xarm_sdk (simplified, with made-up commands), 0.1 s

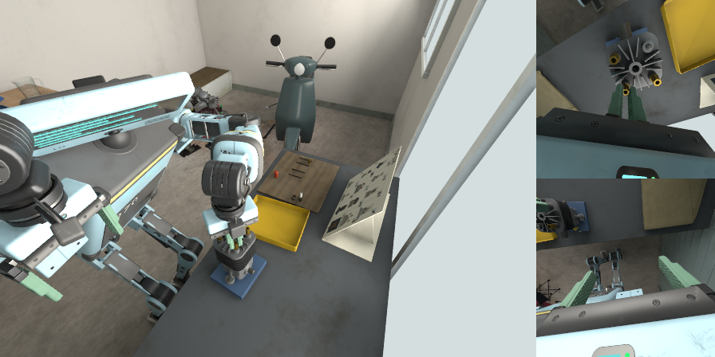R 335 -272 1125, 0 0 -100, 0 -100 0, 110. L 492 -78 966, 0 0 -100, 69 72 0, 10. Base. Camera 677 -371 1484, -24 70 -67, 95 33 0
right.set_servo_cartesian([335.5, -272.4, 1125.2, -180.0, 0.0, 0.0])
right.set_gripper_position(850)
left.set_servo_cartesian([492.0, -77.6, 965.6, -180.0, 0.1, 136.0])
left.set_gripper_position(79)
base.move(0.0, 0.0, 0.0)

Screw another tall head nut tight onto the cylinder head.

right.set_servo_cartesian([335.6, -272.1, 1125.3, -180.0, 0.0, 0.0])
left.set_servo_cartesian([492.5, -77.0, 965.8, -180.0, 0.1, 133.7])
left.set_gripper_position(3)
base.move(0.0, 0.1, 0.0)
